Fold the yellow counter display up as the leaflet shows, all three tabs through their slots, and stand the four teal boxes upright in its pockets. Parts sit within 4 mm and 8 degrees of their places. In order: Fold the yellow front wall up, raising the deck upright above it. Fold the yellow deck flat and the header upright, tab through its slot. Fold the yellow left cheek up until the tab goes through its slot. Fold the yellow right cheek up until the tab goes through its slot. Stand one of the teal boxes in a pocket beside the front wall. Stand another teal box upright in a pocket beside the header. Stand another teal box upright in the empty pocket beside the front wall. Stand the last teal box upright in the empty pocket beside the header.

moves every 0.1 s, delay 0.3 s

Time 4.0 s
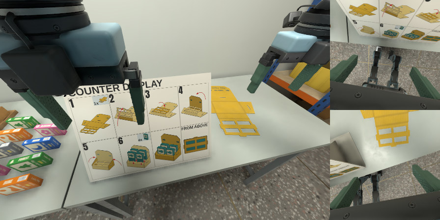C544 R571548317500600501600500509110e617492255 L473540281500600499600500509110e400505270

hold
R500497500 L500497500e501501502
R500491500e499491498 L500491500e502502506
R500483499e498482497 L500484499e503499508
R500477499501500500500e497477496 L500478499501500500500e504493506
R500472500e496475496 L500472499e505489504
R500475500e497477497 L500475500e504487503
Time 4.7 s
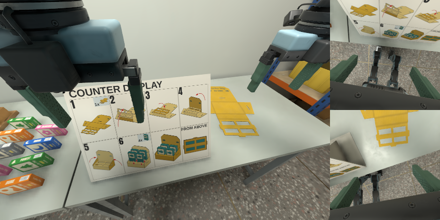C544 R571547317499600501600500509110e617493255 L473540282501600500600500509110e400507272

R500477500e498477498 L500478500e503485501
R500478500e498477498 L500478500e503484500
R500478500e497476497 L500477500e503483499
R500480499e497477497 L500479500e503484499
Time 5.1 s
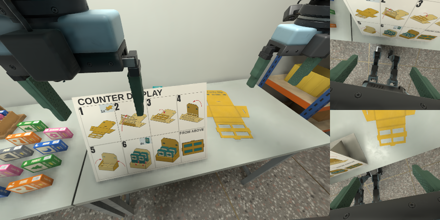C544 R570545320499600502600500509110e615492256 L473538284500600501600500509110e402512277

R500481500e498478498 L501482500e502486499
R500482501e498478499 L500483500e502487499
R500487501e498479500 L500487501e501489499
R500495501499500500500e498485502 L500494502499500500500e501496500
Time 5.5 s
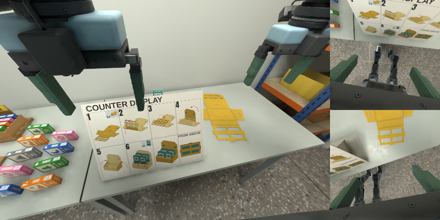C544 R570546323500600502600500509110e614492258 L473539288500600500600500509110e403515280

R500502501 Le500503502
L500502501
hold
hold
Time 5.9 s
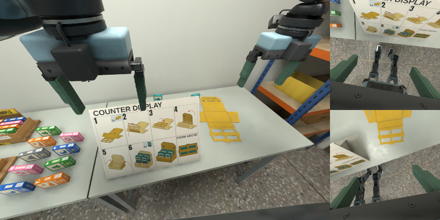C543 R570551328499600501600500509110e612493263 L472544293500600500600500509110e403520284

hold
B502499499
B508495497
B517489494
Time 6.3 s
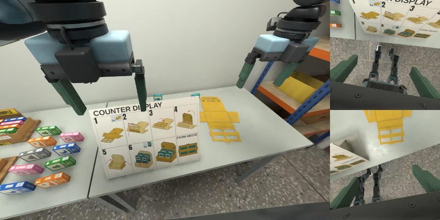C544 R570551328499600501600500509110e612493263 L472544293500600499600500509110e403521285

B527482490
B535477487
B542473484
B547469482
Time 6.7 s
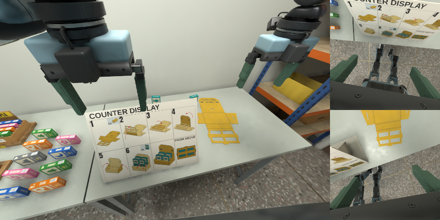C543 R570551328500600501600500509110e612493263 L472544293500600500600500509110e403521284

B551465480
B554463479
B555463478
B555464479
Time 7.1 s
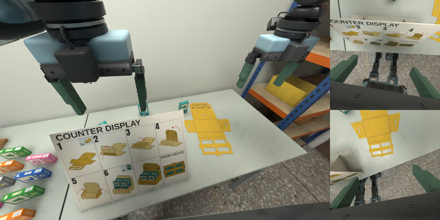C543 R570551328500600501600500509110e611493261 L472544293500600500600500509110e401521281

B554465479
B550467481
B546469482
B539473485
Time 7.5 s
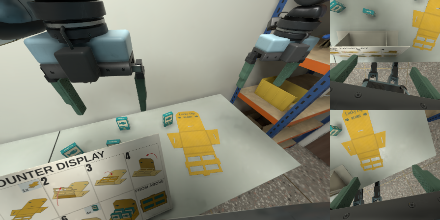C544 R570551328499600501600501509110e610493261 L472544293500600499600500509110e401521281

B532479487
B524485491
B516490494
hold
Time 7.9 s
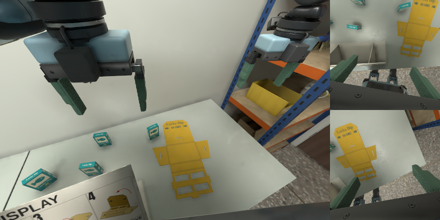C544 R570551328499600500600501509110e610493261 L472544292500600499600500509110e401521281

hold
hold
hold
hold
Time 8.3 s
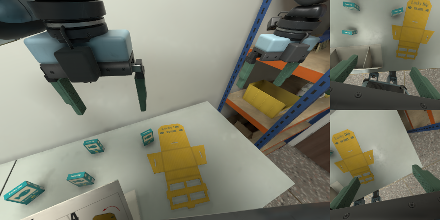C544 R570551328499600500600501509110e612493263 L472544292500600499600500509110e403521284

hold
hold
hold
hold
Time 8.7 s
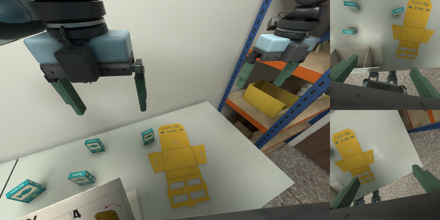C544 R570551328499600501600500509110e612493263 L472544293500600499600500509110e403521284

R501500500
R503499500
R506498499
R510497498501500499500
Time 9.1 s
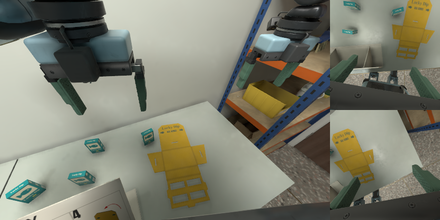C544 R570551328499600501600500509110e612493263 L472544293500600500600500509110e403521285

R514496497e505498490
R517495496501500499500e506497488
R520494495502500499500e508498486
R522494494e509500484
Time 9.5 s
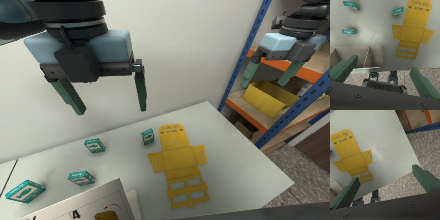C544 R573550327500600502600500509110e614493262 L472544293500600500600500509110e403521285

R525494492501500499500e510501483
R528493491502500499500e512502481
R529493490e513502479
R530496488501500499500e513504479
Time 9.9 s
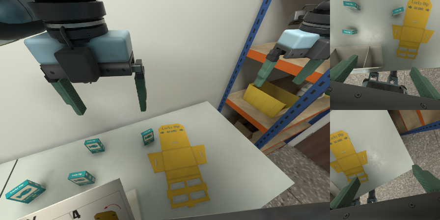C544 R582548325501600504600499509110e617492256 L472544292500600499600500509110e403521284

R531497486501499500500e514506477
R531498484e515508476
R530500483501498501500e515510476
R529502482501498501500e515512476
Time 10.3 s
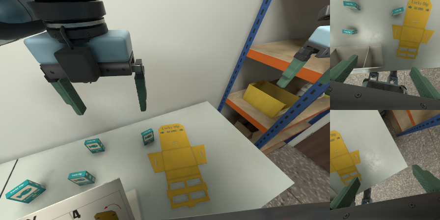C544 R595545320502600506600497509110e622494247 L472544293500600500600500509110e403521285

R529505482500497501500e515515477
R526507482500496502500e514517479
R523510482500495503500e514520480
R520513482500494503500e514522481
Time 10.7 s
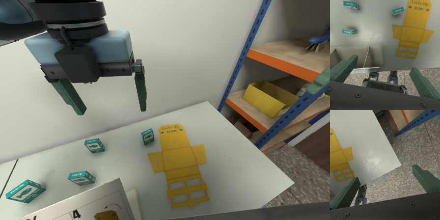C544 R608546313500600508599499512110e629499237 L472544293500600499600500509110e403521285

R517515483500492504500e514523484
R513517485499491504500e513525487
R509518487499490504500e512526490
R505520490500489504500e511528493
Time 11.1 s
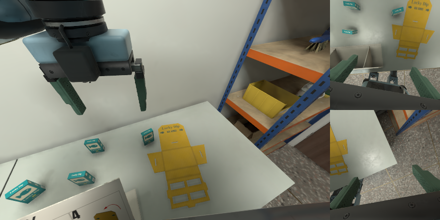C544 R617551305495600508598504521110e636507227 L472544292500600500600500509110e403521285

R502519492500488504500e510528495
R498521494500486504500e509529499
R494519496500485503500e507526503
R491518498500484503500e506526506
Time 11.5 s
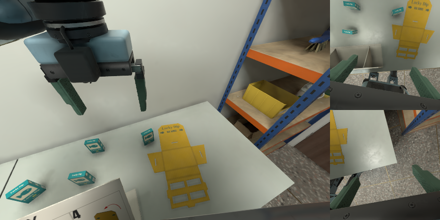C544 R621559300487599507593510536110e641519223 L472544293500600500600500509110e403521285

R489517500501484503500e505526509
R487515502501483502500e504524511
R485513504501482501500e503521514
R483512505502482501500e502520515
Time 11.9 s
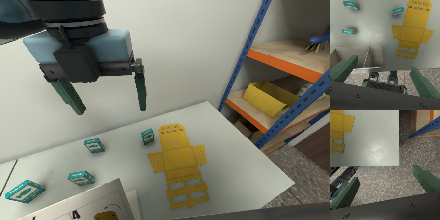C544 R618567299481598503582514556110e645530223 L472544292500600500600500509110e403521284

R483509506502482500500e501517517
R482507506502481499500
R483505507502482499500
R483504507502482498500
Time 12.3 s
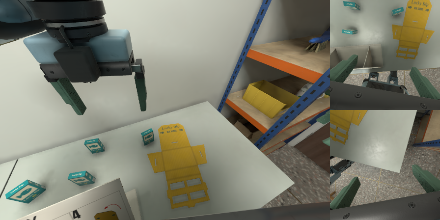C544 R611573300479598501563513576110e646540229 L472544293500600500600500509110e403521284

R484502506502483497500
R485500506502484497500e498504518
R486499506502485497500e497502518
R487498506502485496500
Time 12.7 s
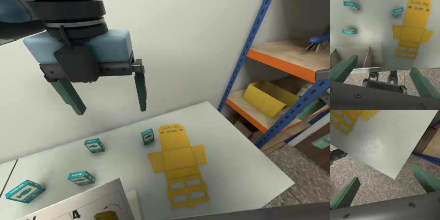C544 R604574303482598498540509591110e645544237 L472544292500600500600500509110e403521285

R488498505502486496500
R490497505502487495500e497499515
R491496504502489496500
R492495503502490496500
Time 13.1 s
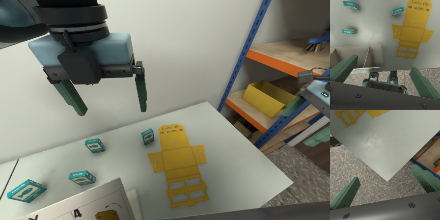C544 R598575306488599497519505598110e643547245 L472545293500600499600500509110e403521285

R494496503501491496500e498492508
R495497503501492496500e498485505 Le500499501
R495497502501493497500e499490504
R496498501501494498500e499496504
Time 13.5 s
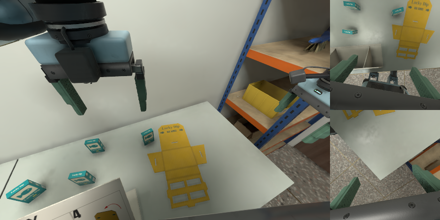C544 R594573308495600499503501600110e642546251 L472544293500600500600500509110e403521285

R498498501501496498500e498496505
R499497501501498498500
R499500501500499499500
hold
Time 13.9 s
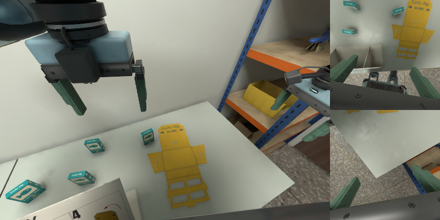C544 R593571308499600500493500600110e641542253 L472544293500600499600500509110e403521285

R500500500
hold
hold
hold
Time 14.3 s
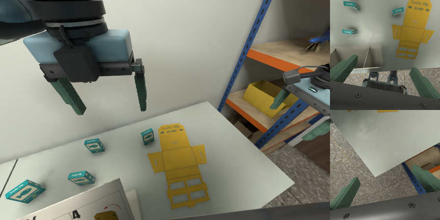C544 R592571308501600500491500600110e640541254 L472544292500600500600500509110e403521285

Le495488493
Le492476486
Le491471482
Le494472482
L500499500e496471481
Le498473481
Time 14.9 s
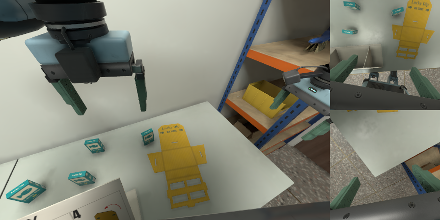C544 R592571309500600500491500600110e640541254 L472544293500600500600500509110e402516282

Le500473480
L500500500500500500500e502473480
Le504473479
Le506474479
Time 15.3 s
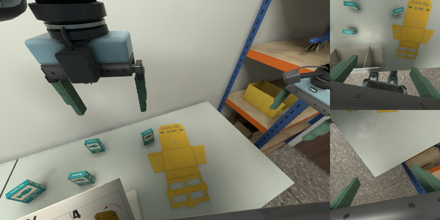C544 R592571309500600500491500600110e640541254 L472544292500600499600500509110e400504274

Le507476479
Le508479481
hold
hold
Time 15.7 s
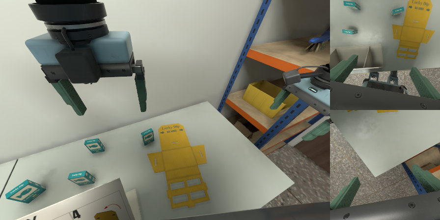C544 R592571309500600500491500600110e640541254 L472544293500600499600500509110e401493265

L499500501
hold
hold
R494504503500499501500 L503506499500502500500e500504506
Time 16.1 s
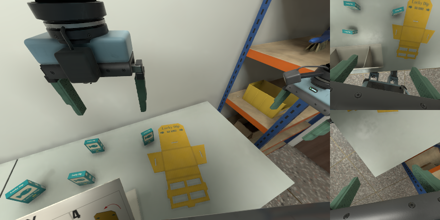C544 R592571308500600500491500600110e640541254 L472544292500600499600500509110e403487260

R487510507500499501496 L506513497500506500495e499512514
R478518513500499502500 L510523496500510500500e500521523
R470524518500499503495 L513531495500514500491e503526528
R465528522500499504500 L517536493500517500500e508523526
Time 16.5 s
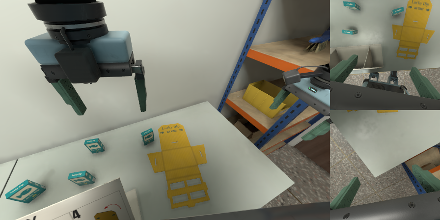C544 R591571309500600500491500600110e640541255 L473545293500600500600500508110e403488261

R461531523499499505497 L519539492500518500496e512518522
R460532523500499505500 L518541492500518500500e515516520
R460531523500499505496 L518540492500519500496e517517520
R460531523500498505500 L518541492500519500500e519518520
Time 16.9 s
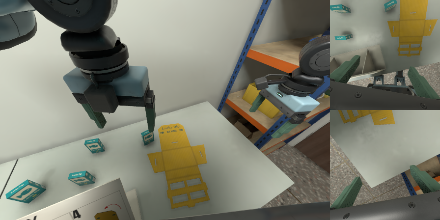C544 R579581316496600500489500599102e636542264 L478557290500600500599500488101e404498271

R461532523500498505496 L518541492500519500496e520519519
R461531523500499504500 L518540492500518499500e521518517
R461531523500499504497 L519541492500518499496e523520517
R460529524501499505500 L519540493500518500500e523519516
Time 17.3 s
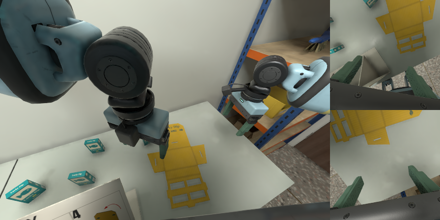C544 R562595326489599498487500599095e627546277 L486575287500600500592500461093e412505280

R461532523500499505496 L518541492500518500496
R461531523500498505500 L518540492500519500500
R461530523501498504497 L518539493500518500497
R461530523501499504500 L518540492500518499500
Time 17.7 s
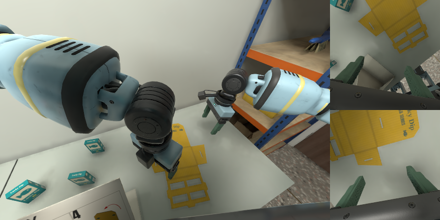C544 R545608336483598498486500599088e615552289 L494592283500600500578500438085e422513288

R461531523500499505496 L519540492500519499496e527524508
R462530523500499505500 L519540492500519499500
R465528522501499504500 L518539493501518500496
R473521517501499503500 L517539492501517500500
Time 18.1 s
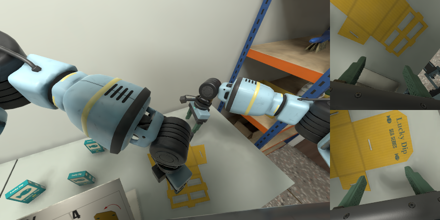C544 R528621346476597497483499599081e599560298 L502610280500600499558500419078e433525293

R481513511 L516536493500516500500
R489508507500500502500 L513527494500513500500
R494505504e492500502 L509518496500509499500e513510499
R498502502 L505511498500505499500
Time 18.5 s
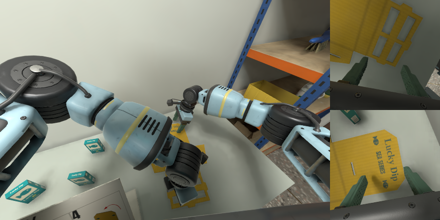C544 R513633354471596496482499598077e583568302 L510627277500600500533500406070e445536295

R499500501 L503506499500503500497
L501503500500501500497
hold
L500500500
